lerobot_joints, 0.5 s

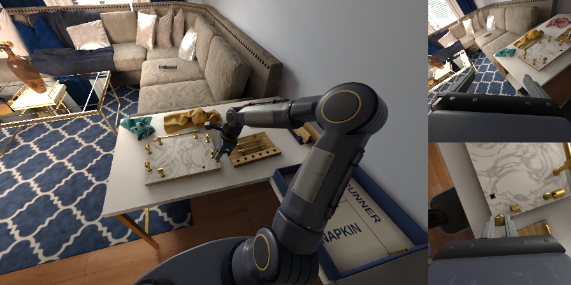R joints 21 27 23 103 -18 47 -60, 472 -191 90, 10 29 -95, 94 -34 0, 20. L joints 38 -9 -17 95 53 77 57, 377 443 370, 81 -40 -42, -56 -73 -38, 110. Torso joints 416. Base. Head -19 47. Camera 47 -26 669, 64 -22 -74, -33 -94 0
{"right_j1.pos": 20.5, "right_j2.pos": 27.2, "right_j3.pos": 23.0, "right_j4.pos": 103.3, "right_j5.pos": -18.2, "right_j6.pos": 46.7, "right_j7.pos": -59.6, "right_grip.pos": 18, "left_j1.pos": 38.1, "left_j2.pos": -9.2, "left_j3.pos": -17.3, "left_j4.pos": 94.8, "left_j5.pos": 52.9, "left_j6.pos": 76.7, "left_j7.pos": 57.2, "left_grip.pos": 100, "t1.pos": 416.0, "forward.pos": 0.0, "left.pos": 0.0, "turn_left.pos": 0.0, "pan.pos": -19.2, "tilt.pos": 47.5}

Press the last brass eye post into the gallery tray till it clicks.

{"right_j1.pos": 14.1, "right_j2.pos": 34.0, "right_j3.pos": 25.8, "right_j4.pos": 99.9, "right_j5.pos": -21.3, "right_j6.pos": 49.7, "right_j7.pos": -63.5, "right_grip.pos": 0, "left_j1.pos": 38.1, "left_j2.pos": -9.2, "left_j3.pos": -17.3, "left_j4.pos": 94.8, "left_j5.pos": 52.9, "left_j6.pos": 76.8, "left_j7.pos": 57.2, "left_grip.pos": 100, "t1.pos": 416.0, "forward.pos": 0.1, "left.pos": 0.1, "turn_left.pos": 0.0, "pan.pos": -19.2, "tilt.pos": 47.5}
